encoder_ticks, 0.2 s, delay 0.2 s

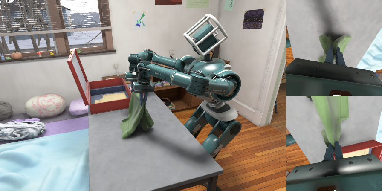R joints 108 27 -92 87 -78 96 -30, 498 -106 208, 8 -1 -100, 100 1 8, 7. L joints 110 29 -94 89 103 -93 -31, 497 110 208, 9 0 -100, 100 -1 9, 9. Torso joints 286. Base. Camera 733 1015 666, -24 -88 -40, -96 28 -5
3282,2360,1006,3043,1158,3137,1707,7,3305,2374,976,3059,3225,988,1701,9,286,0,0,2048

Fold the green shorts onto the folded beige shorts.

3335,2348,1034,3008,1167,3176,1694,4,3361,2358,997,3019,3241,946,1688,6,287,0,0,2048
